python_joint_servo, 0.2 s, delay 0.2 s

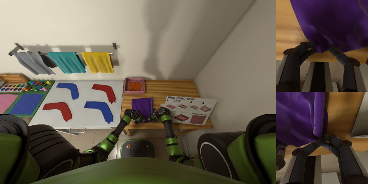R joints -3 -14 98 37 -85 87, 356 -149 25, 0 -5 -100, 3 -100 5, 0, tips 0 -5 141, 12 7 145, -12 6 144. L joints -31 -9 93 37 -66 109, 347 -10 23, 1 1 -100, -4 -100 -1, 37, tips 0 28 146, 12 -26 147, -12 -26 147. Torso joints 738. Base. Head 0 57. Camera 101 0 950, 54 0 -84, 0 -100 0
right.servo_j([-0.048, -0.253, 1.711, 0.648, -1.476, 1.518])
right.gripper.move(0.000)
right.move_thumb(0.000, -0.005, 0.141)
right.move_index(0.012, 0.007, 0.145)
right.move_middle(-0.012, 0.006, 0.144)
left.servo_j([-0.543, -0.161, 1.616, 0.652, -1.159, 1.896])
left.gripper.move(0.037)
left.move_thumb(0.000, 0.028, 0.146)
left.move_index(0.012, -0.026, 0.147)
left.move_middle(-0.012, -0.026, 0.147)
torso.move(0.738)
base.move(0.000, 0.000, 0.000)
head.move(-0.001, 1.002)

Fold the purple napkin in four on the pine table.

right.move_thumb(0.000, 0.006, 0.135)
right.move_index(0.012, -0.003, 0.140)
right.move_middle(-0.012, -0.004, 0.139)
left.servo_j([-0.541, -0.155, 1.586, 0.659, -1.140, 1.879])
left.gripper.move(0.036)
left.move_thumb(0.000, 0.027, 0.146)
